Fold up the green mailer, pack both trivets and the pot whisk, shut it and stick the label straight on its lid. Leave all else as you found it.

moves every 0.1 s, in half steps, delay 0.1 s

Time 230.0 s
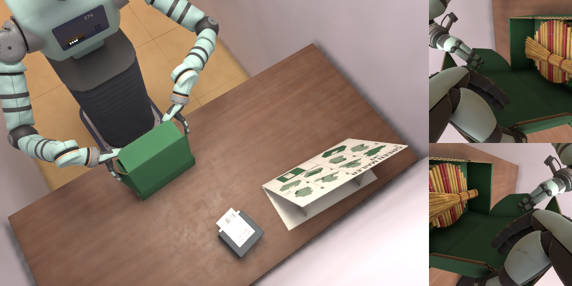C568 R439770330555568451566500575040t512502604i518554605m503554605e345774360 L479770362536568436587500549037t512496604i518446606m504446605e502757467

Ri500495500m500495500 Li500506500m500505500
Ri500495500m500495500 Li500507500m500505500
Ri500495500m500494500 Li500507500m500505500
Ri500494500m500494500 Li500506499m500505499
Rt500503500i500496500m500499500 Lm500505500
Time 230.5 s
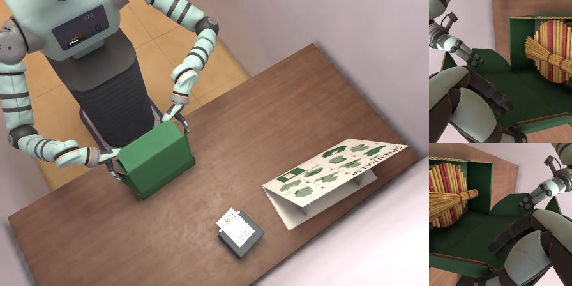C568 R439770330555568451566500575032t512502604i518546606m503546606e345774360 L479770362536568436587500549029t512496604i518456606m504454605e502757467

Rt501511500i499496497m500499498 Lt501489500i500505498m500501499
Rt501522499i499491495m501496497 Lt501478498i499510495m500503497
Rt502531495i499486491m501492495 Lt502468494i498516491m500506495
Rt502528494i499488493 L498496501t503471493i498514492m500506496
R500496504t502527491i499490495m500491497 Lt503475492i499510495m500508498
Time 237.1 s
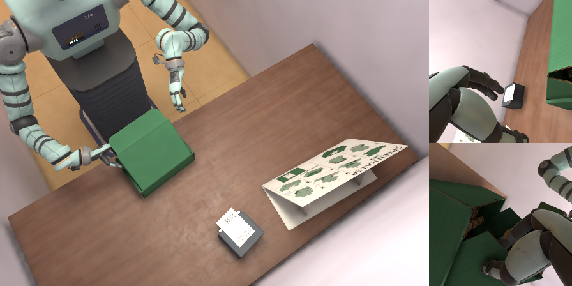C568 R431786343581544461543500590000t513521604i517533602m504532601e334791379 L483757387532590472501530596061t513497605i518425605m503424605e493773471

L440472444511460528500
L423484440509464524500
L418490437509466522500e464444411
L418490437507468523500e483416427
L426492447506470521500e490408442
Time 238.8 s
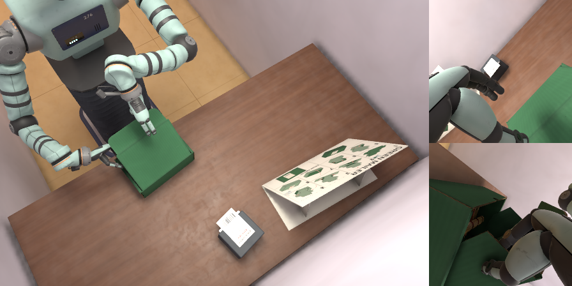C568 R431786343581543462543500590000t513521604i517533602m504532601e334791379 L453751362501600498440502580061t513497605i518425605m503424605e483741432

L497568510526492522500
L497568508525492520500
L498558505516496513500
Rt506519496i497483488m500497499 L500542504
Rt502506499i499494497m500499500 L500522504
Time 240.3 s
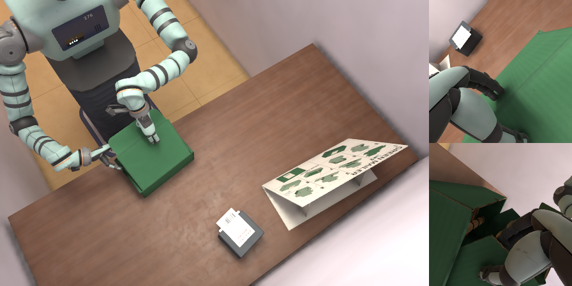C568 R431787343581544462542500591026t513515604i517554605m504553605e334791379 L452771364485597517437477574061t513497605i518424605m503424605e483747433

R457490521t500501500i500505500m500506500
R441488519501500502500t500494500i500510500m500510500
R432490507501502504500t500488500i500514500m500515500
R433490476508510510500t500484500i500517500m500517500
R448488447515516518500t500484500i500516500m500516500e469468469
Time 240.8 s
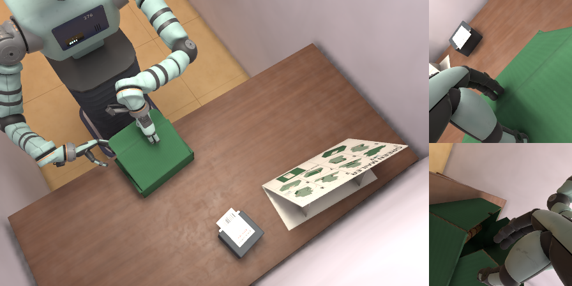C568 R416785345579547461544499590044t513510605i518567606m503567605e322790381 L452771364485597517437478574061t513497605i518424605m503424605e483747433

R482494432519518521500t500490500m500511500
R518500424517518521500t500496500
R548506417517520521500
R564510411518522523500
R574512409520524524500
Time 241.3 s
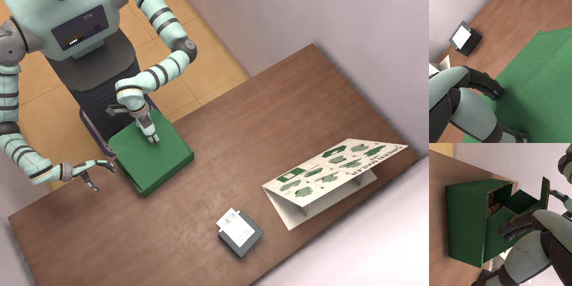C568 R418786323561568459560495580070t512498605i518580606m503581605e325780368 L452771364485597517437478574061t513497605i518424605m503424605e483747433

R579514416518524525500
R588524438519524527500
R598532466522526528500
R600534498519526527500
R596534521516522524500 L498498505497500499500
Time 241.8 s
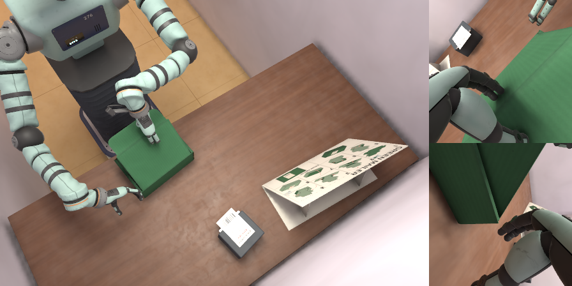C568 R441795306533588465577496563070t512498605i518580606m503581605e355764355 L452771364485597517437478574061t513497605i518424605m503424605e483747433

R583526543509512513500 L493508509488500490500e497526508
R569514557 L492520514475500480500
R554508556 L491528514468498472500m501501500
R538506550 L490530512464498469500
R514504542 L494524507468500474500
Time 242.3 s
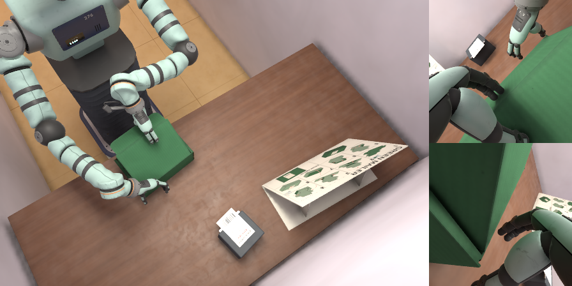C568 R460801317522592468582500557070t512498605i518580606m503581605e374760359 L451776365502600497434503575061t513497605i518424605m504424605e483754437

R491498531 L500516500478502481500
R486498518 L509512490489500489500t499499499
L515512483
L513506489501500502500
Rt503500500
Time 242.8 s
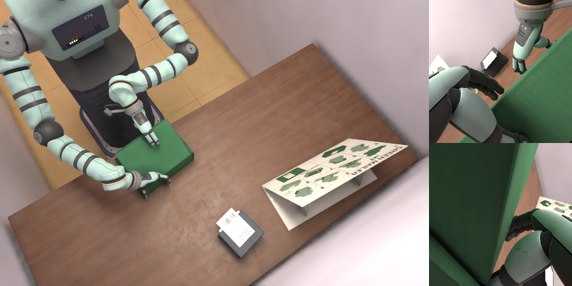C568 R459802322522592468582500557070t511498605i518580606m503581605e371764360 L453781363514598484436521574062t512499604i518424605m504424605e483758440

Lt501497500
hold
Rt503500500 L500498500499500498500
L506510493497500497500t501497501
Rt504500500 L512522491493502494500t502497501
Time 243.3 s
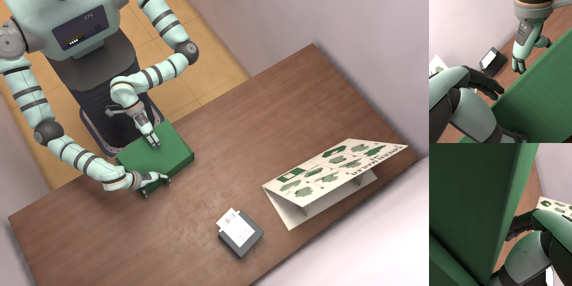C568 R459802322522592469582500557070t511498605i517580606m503581605e371764360 L454781362514598484436521574061t512498604i518424605m504424605e484758440

Ri501501500 L504532500483502485500
Ri501501499 L495534510478500481500
L490522512491500493500t501495500
Rt504500500 L490512512510500509500t501495500m499500500
Ri500501500 L491506510522500519500t501494500e500494494
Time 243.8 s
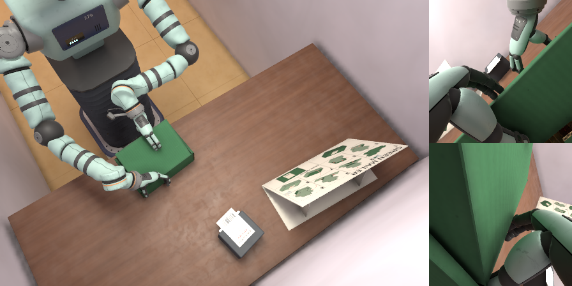C568 R459802322522592469582500557070t512498604i518581605m503581605e371764360 L454788363521595476439532572064t513499604i518422605m504422605e484762443

L495506508528500523500t501494501e499488492
L496506506532500526500t500494501i500504501m500505501e496490491
Rt502499500i500499500 L496510506533500530500i500505501m500506501
L498518505533500530500m500503500
L499522503529500525500t500490500i500506500m500505500
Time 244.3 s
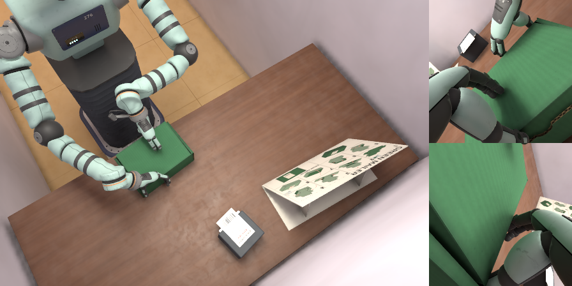C568 R459802322522592469582500557070t514498604i518581605m503581605e371764360 L452791365498600502436497576062t514496605i518424606m503420605e483760441

Rt501500500 L499512503519500516500t500490499i500506500m500504500
L499502503t499505499i500499499
Li500497500
Rt500501500 Lm500502501
R499494498 L498498505i500496500
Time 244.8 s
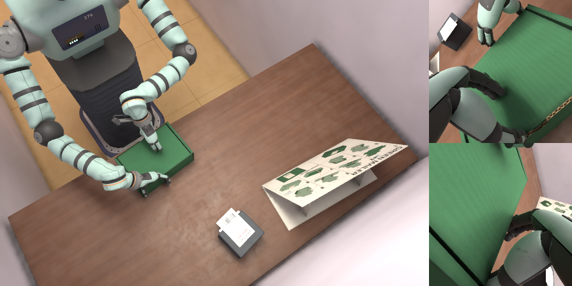C568 R459802322522592468582500557070t514498604i518580605m503581605e371764360 L452793365489599513436483575057t513495604i518426605m503423605e482759439

R493486481 L505476509m500502501
R484472463t499500500 L513454517500500500500t500496501i500501500m500503501
R468448461 L527452543494500500500t500490500i500509500m500508500
R454428469t499504500i500495500m500497500 L543464573489500500500t500487500i500512500m500512499
R444428487500506500500t499510500i500490500m500492500 L555476599485498499500t500489500i500511500m500512499
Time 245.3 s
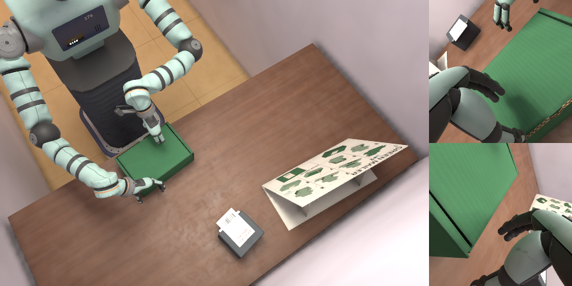C568 R454794315523592469582499557069t513498604i518580605m503581605e370760357 L456785371488599510437485576048t512491605i518429605m503430606e487756442

R440436506504516500500t500513500i500486500m500488500 L561482609483498500500t500498500i500502500m500501500
R442458533516542498500t500512500i500486500m500488500e430530497 L564486610485500499500t501489498i500508499m500504499
R445480558528570496500t500511500i500489500m500488500e421548511 L560488606485500499500t500498500i500505500m500503500
R442490578534584493500t500509500i500495500m500495500e417548519 L547490583489500500500t500494499i500505499
R437492593536590493500t500503500i500497500m500495500e421544524 L530492555493500498500t501485496i500511498m500507499
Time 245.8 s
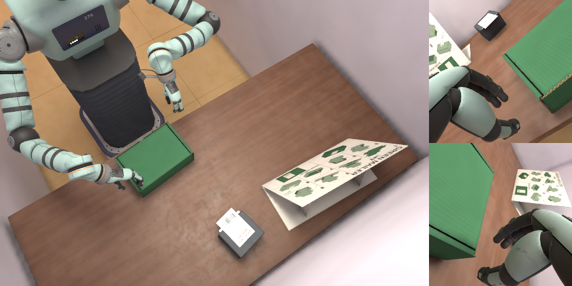C568 R438782322513596475598492520035t513515604i518561605m504564605e351765354 L473781399489599494436497577027t513480604i518440605m503439605e503759475

R432494597536592495500t500503500m500496500e437540526 L515496528t500499500i500502500m500501500
R432496597538592494500t500505499i499496499m500497499 Lt500506501i500497501
R435496593536590495500t500501500i500499500m500498500
R439496588535586495500t500505499i500497500m500498500e486522520
R452496570526568494500t501512497i500493499m500495499e498516516
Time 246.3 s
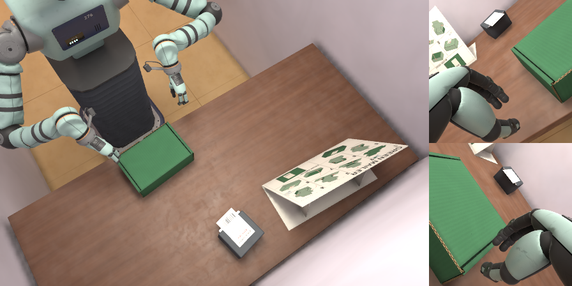C568 R420781349508600500577494437026t513520604i518558605m504560605e334775361 L476781404489599492436499577026t513480604i518441605m503441605e505758486

R467496547516544498500t500499500i500501500m500501500e502506506
R483498524511522500500i500504501m500502500
R495498508
R499498503
hold
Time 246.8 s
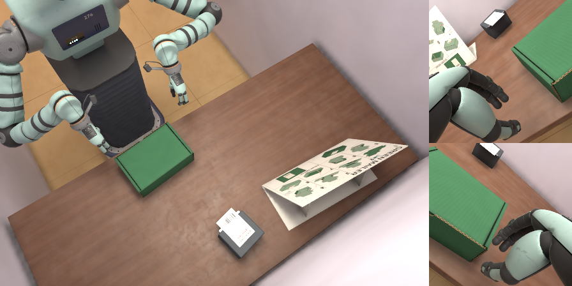C568 R414781358511599509556501417027t513520604i518559605m504560605e334777363 L476781404489599492436499577028t513481604i518441605m503441605e505758486

hold
hold
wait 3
B503498500
L496496501 B511492498
B523484496
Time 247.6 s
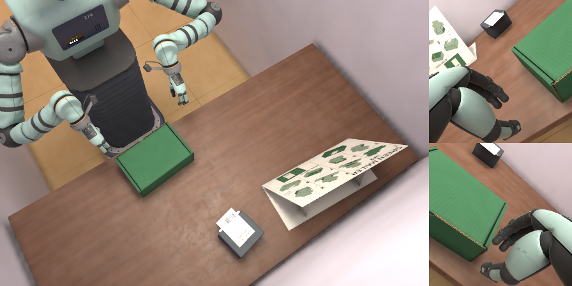C568 R414781357511599509556501417027t513520604i518559606m504560605e334777362 L476781404489599492436499577028t513481604i518441605m503441605e505758485

L498500490 B533477495
B541471493
B546468492
B548467492
B545469493
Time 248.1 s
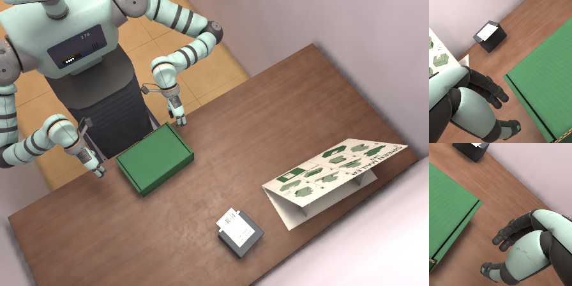C568 R413781333511599509554501416027t513520604i518559606m504560605e332777341 L475781378489599492438499578028t513481604i518441605m503441605e506758459

B539473494
B530479495
B519486496
B508494498
hold
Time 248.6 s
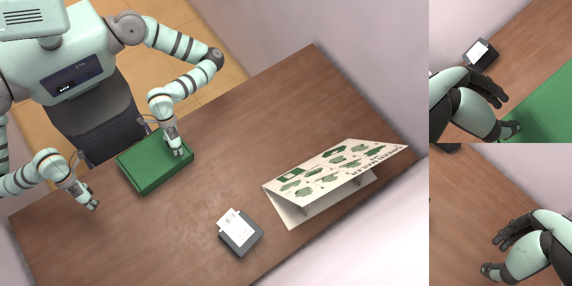C568 R410782308512599509553501415027t513520604i518559606m504560605e330777318 L473781352489599493440499580028t513481604i518441605m503441605e507758433

hold
hold
hold
hold
hold
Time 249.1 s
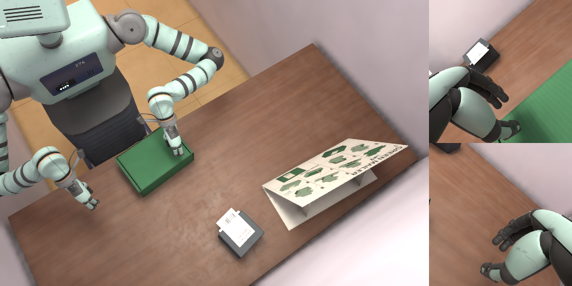C568 R410781309511599508552501415027t513520604i518559606m504560605e330777318 L474781353489599492440499580028t513481604i518441605m503441605e507758433

hold
hold
L515498483496498495500
L534500461491496488500
L549500443489494483500
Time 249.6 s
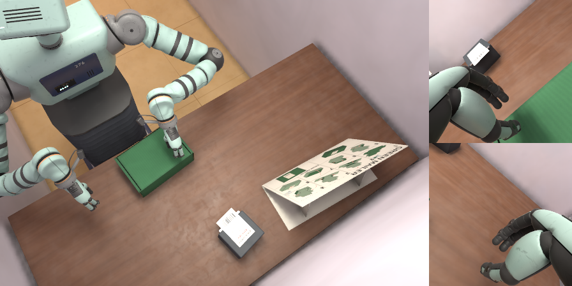C568 R410781309512599508553501415027t513520604i518559606m504560605e330777318 L475781351490599491439501579028t513481604i518441605m503441605e507758432

L560500432486490480500
L564500428484490476500
L566502427484492476500
L566502425482492477500
L566500425482490477500e489498459
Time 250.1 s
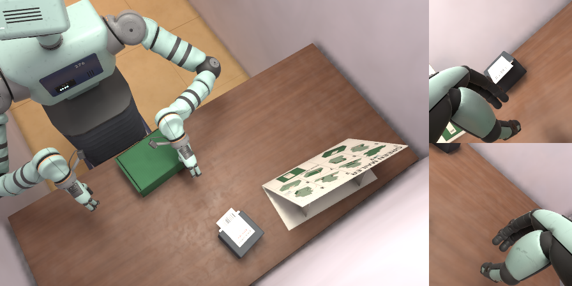C568 R410781309511599508552501415027t513520604i518559606m504560605e330777318 L492782332509598480435521573028t513481604i518441605m503441605e504761424

L564502426484490476500e490494457
L563500429484492476500e487494456
L549498445486494482500e488496464
L533498464489496487500e490496474
L517498483493498492500
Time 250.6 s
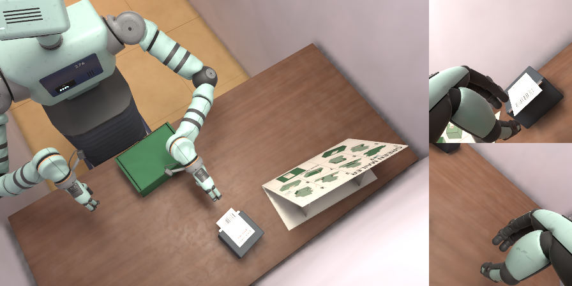C568 R410781309511599508552501415027t513520604i518559606m504560605e330777318 L510783312530590469436543564028t513481604i518441605m503441605e501760413

hold
hold
hold
L502522493489500487500
L505546485478500476500
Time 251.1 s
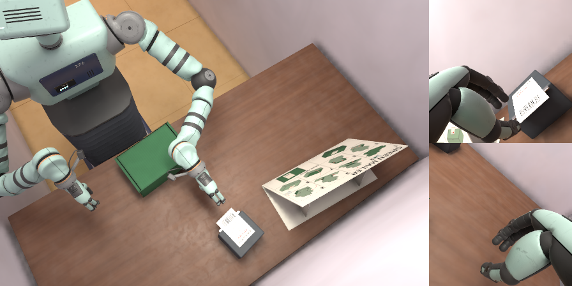C568 R410781309511599508553501415027t513520604i518559606m504560605e330777318 L512783309533588467437547562028t513481604i518441605m503441605e500760412

L509554479476500477500
L515548477480502482500t500498500i500502500m500502500
L519534476489502489500t500497500m500501500
L523518476t500499500m500501500e490492469
L524506478t500496500i500503500m500501500
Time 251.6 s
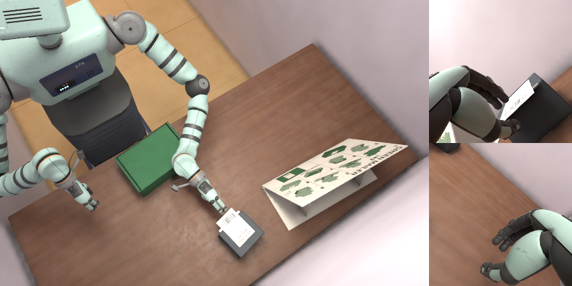C568 R410781309511599508552501415027t513520604i518559606m504560605e330777318 L516795303547574453448567553025t513480604i518442605m503442605e494767409

L520498479t500491498i500506498m500503499
L511496489t500499500i500501500m500501500
Lt500503501i500497501m500499501
Li500496501m500499501
Lt500500501i500502500m500502500
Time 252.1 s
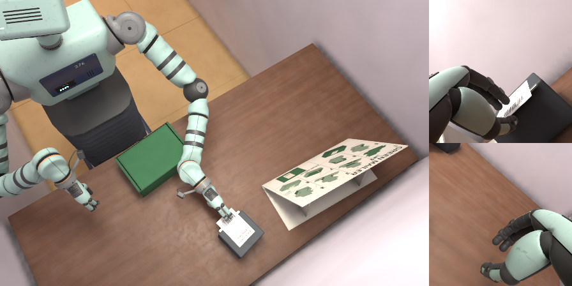C568 R410781309512599508553501415027t513520604i518559606m504560605e330777318 L521797298547574453448567553020t513476604i518444605m503443605e493765405

Lt500495500i500506500m500505500
Lt500494500m500505500
Lt500494500i500505500m500505500
Lt500495500i500506500m500505500
Lt500495500i500506500m500505500
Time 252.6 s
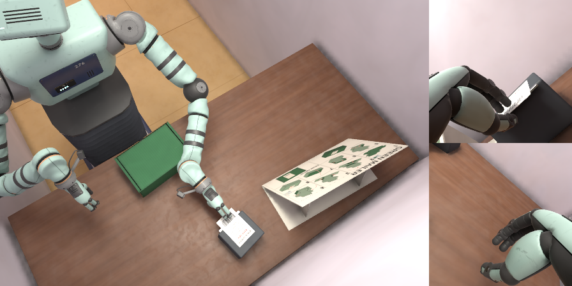C568 R410781309512599508552501415027t513520604i518559606m504560605e330777318 L521797298547574453448567553010t513472605i518450606m504449605e493765405

Lt500495500i500506500m500505500
Lt500495500i500506500m500505500
Lt500500499i500501499m500506499
Lt500494498i500505498m500502499
L501498502t501486495i499507497m500503498
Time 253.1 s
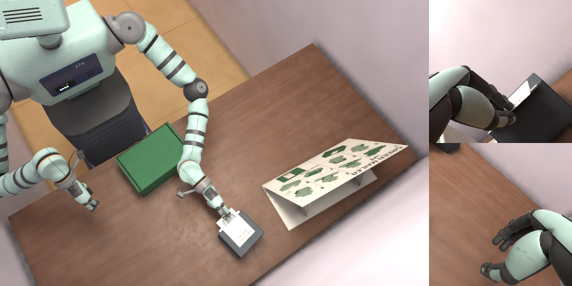C568 R410781309512599508553501415027t513520604i518559606m504560605e330777318 L521797298547574453448567553003t513470605i518456606m503454606e493765405

Lt502480492i499509496m500504497
Lt502479492i499508496
Li499508496
L499496503t502481493
L491488510t502482493i500508496
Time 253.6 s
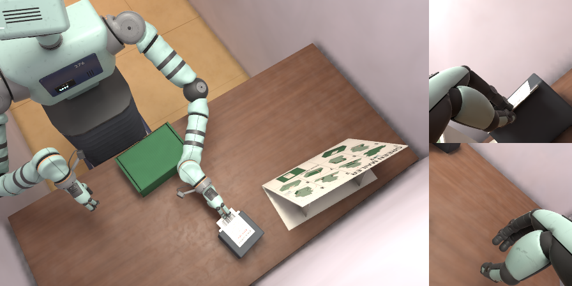C568 R410781309512599508553501415027t513520604i518559606m504560605e330777318 L521796298547574452448567552000t513468605i517458605m503455605e493765405

L486476518i500508496
L479454523t501484493i500510495m501505498
L480432521e518484512
L483422517e521476509
L483416517i498506497e520476507
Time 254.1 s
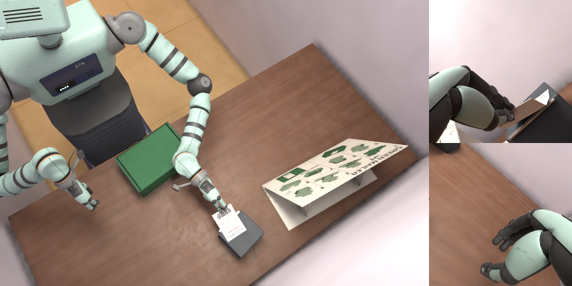C568 R410781309512599508553501415027t513520604i518559606m504560605e330777318 L517785302547574452448567553000t512466604i519460605m504455605e496764409

L473420525497502499500e516484513
L460430535497504497500e512494521
L442458550493506492500e509512535
L429486561487510488500t504484493i500506497e503528548
L424498565485512489500e499534552
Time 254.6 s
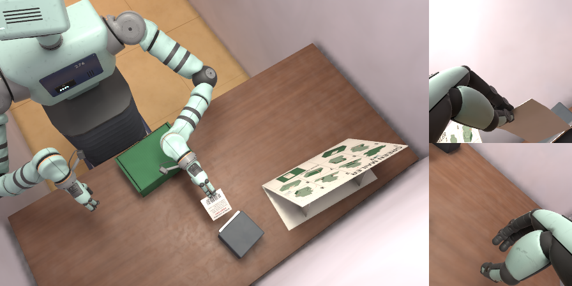C568 R410781309512599508553501415027t513520604i518559606m504560605e330777318 L505769312548570447453571552000t512466604i517460605m504456605e501761415

L421502567485514489500e494534552
L423504566485512489500e491532549
L425504561487512488500e491528542
L440504549490510491500e491522531
L459502533492506495500e493514520
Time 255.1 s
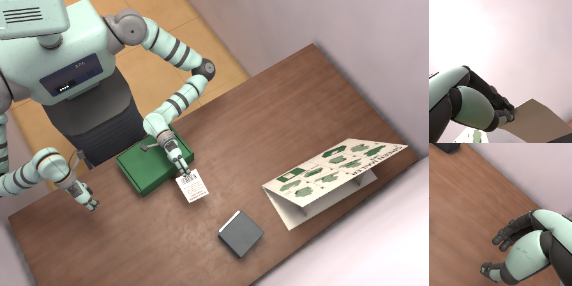C568 R410781309512599508553501415027t513520604i518559606m504560605e330777318 L485769329548557433467582547000t512466604i518460605m504456605e499770429

L479500517
hold
hold
hold
hold
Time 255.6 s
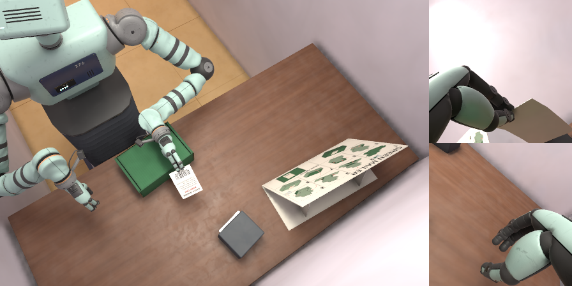C568 R410781309511599508553501415027t513520604i518559606m504560605e330777318 L481770332548555431469584545000t512466604i518460605m504456605e498772432

hold
B497501501
B486504505
L498496505 B472509509
B459513513
B451515516
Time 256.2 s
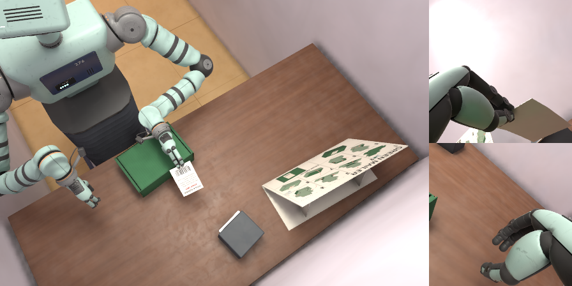C568 R410782314511599509554502416027t513520604i518559606m504560605e329777324 L481770338548555432468583545000t512466604i518460605m504456605e496772440

B447516518
B449516517
Lt505483493i499505497 B455514515
B465511512
B479506507
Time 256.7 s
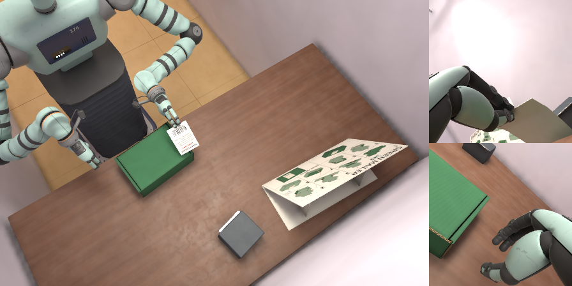C568 R407780346511599509559501419027t513520604i518559606m504560605e327777348 L476769374553554435465584542000t512466604i517460605m504456605e486772474

hold
hold
hold
hold
hold
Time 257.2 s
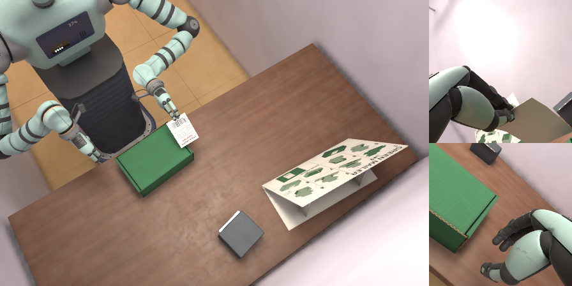C568 R407782349511599510560501420027t513520604i518559606m504560605e326777352 L476770378553555436465584542000t513466604i517460605m504456604e483772481

hold
hold
hold
hold
hold
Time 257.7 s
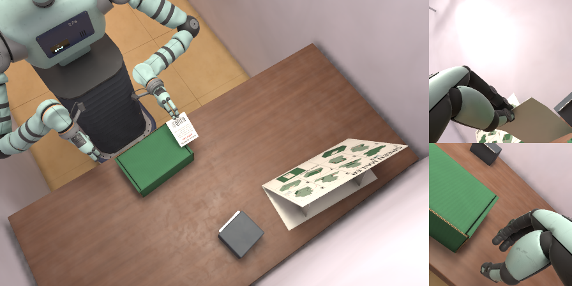C568 R407781350511599509560501420027t513520604i518559606m504560605e326777352 L475770379554555435465584542000t513466604i517460605m504456604e483772481

R517492489i500499499 L482498488497498503500
R539490474499498498500t500504500i500496499m500499500 L463500471495494504500
R558488461t500500501i500499500 L451500457494492507500e455538434
R569486452501498497500t500502500i500499500 L444502449493492509500e447536424
R575484450501496497500t500499500i500501500 L441502446493492509500e438534423
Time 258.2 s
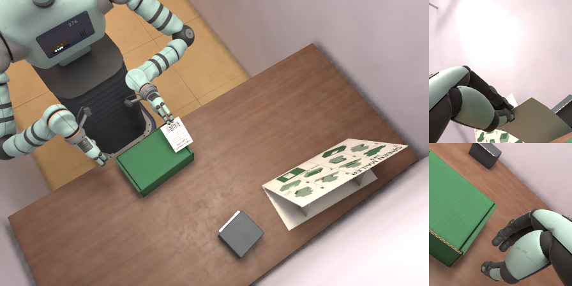C568 R415780345511599509561501420024t513521604i518557605m504559605e333776351 L469770373554554436460584538000t513466604i517459605m504456604e477778472

R575482450500496496500i500501500 L439502446492490507500e433528427
R574482452 L439500448492490507500e432518430
R572482453499498496500 L443500451493492509500e433512436
R558486463 L453502460494494507500e445506451
R541488473499498496500 L466500472495496504500e461502466
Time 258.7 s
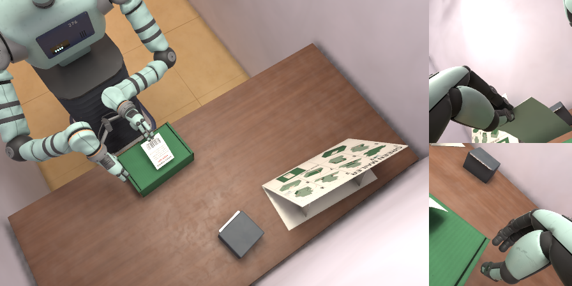C568 R435776330512599511563501422026t513520604i518558605m504559605e350768348 L453772358556555437450582528000t513466604i517459605m504456604e458785452

R521492488 L482498488497498503500e482500481
L495496498e495498493
hold
hold
hold
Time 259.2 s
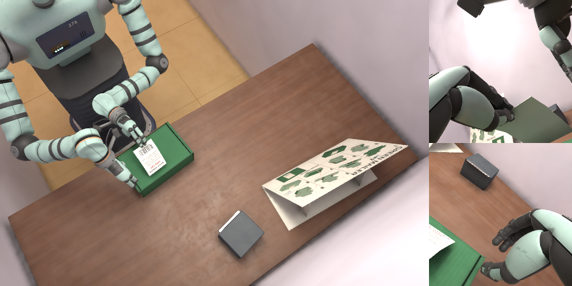C568 R441775326513598511564500423026t513520604i518558605m504559605e354766348 L448772354556554437448582525000t513466604i517459605m504456604e453785447

R501496502
L501498502
L503498503
hold
hold
